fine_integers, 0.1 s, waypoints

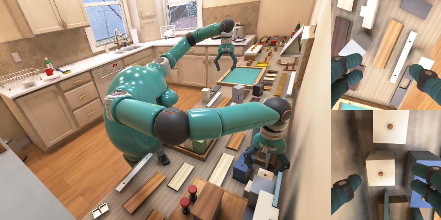R 563 -236 120, 1 0 -100, -95 30 -1, 62, tips 0 -40 145, 12 40 147, -12 40 147. L 400 357 280, 0 0 -100, -100 -1 0, 59, tips 0 38 145, 12 -37 147, -12 -37 146. Base. Camera 439 -715 639, -35 79 -51, 93 33 -13
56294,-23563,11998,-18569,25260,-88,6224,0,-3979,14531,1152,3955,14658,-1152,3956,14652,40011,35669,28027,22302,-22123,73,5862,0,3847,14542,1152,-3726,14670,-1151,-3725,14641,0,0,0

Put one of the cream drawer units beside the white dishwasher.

57039,-22553,9459,-18585,25295,-53,5214,0,-3006,14430,1152,3172,14608,-1152,3173,14602,40041,35587,28017,22118,-22133,70,5915,0,3874,14544,1152,-3759,14674,-1151,-3758,14644,4,-60,6
